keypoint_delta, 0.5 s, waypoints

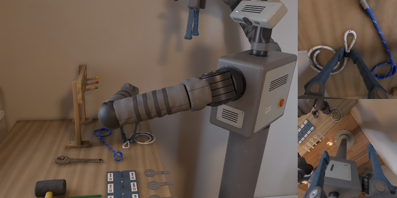R 202 167 1233, 0 100 0, 37 0 93, 124. L -77 689 1176, 0 100 0, -99 0 15, 24. Camera 704, 1 37 93, 100 -4 0

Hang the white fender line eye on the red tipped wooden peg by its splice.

R500500500 L500504500517500498484500502
